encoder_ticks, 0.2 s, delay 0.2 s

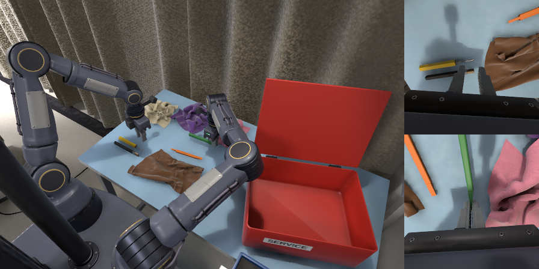R joints 13 68 54 67 -69 83 -46, 590 -93 44, 0 0 -100, 100 0 0, 3. L joints -7 26 5 110 -28 53 16, 420 164 93, -1 0 -100, -26 -97 0, 24. Torso joints 515. Base. Camera -66 -451 868, 59 38 -72, 54 -84 0
2193,2827,2666,2814,1259,2988,1527,3,1966,2342,2105,3297,1728,2646,2228,24,515,0,0,2048

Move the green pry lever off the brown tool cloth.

2193,2844,2653,2808,1250,2969,1525,1,1948,2333,2073,3301,1740,2638,2348,24,515,0,0,2048
